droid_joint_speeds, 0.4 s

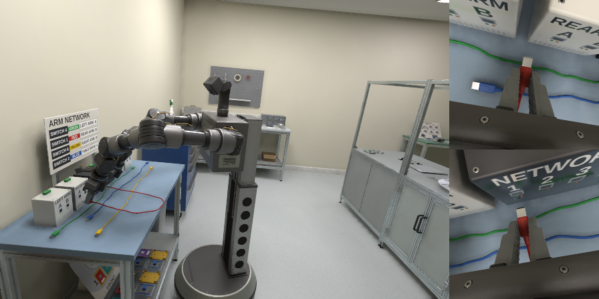R joints 98 -20 -122 52 -68 -2 4, 664 39 917, 46 -16 -87, -31 -95 0, 13. L joints 102 21 -124 77 -45 2 -47, 703 193 912, 38 -13 -92, -30 -95 1, 13. Torso joints 719. Base. Camera 441 1295 1476, -30 -92 -27, -95 29 9

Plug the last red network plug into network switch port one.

[-0.02, 0.01, -0.01, -0.13, 0.05, 0.04, -0.13, 1.00, 0.00, 0.00, 0.00, 0.00, 0.00, 0.00, 0.00, 1.00, 0.000, 0.000, 0.000, 0.000]
